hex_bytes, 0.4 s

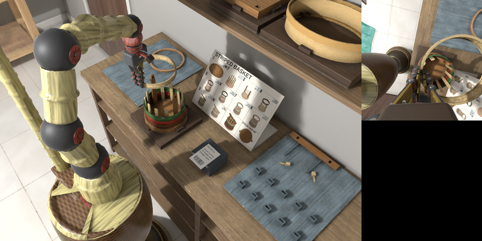R -203 930 1000, -1 100 1, 58 -1 81, 6. Base. Camera 1223, -2 77 64, 100 3 0

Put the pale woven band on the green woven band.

5706F4812800800800FFF800800800
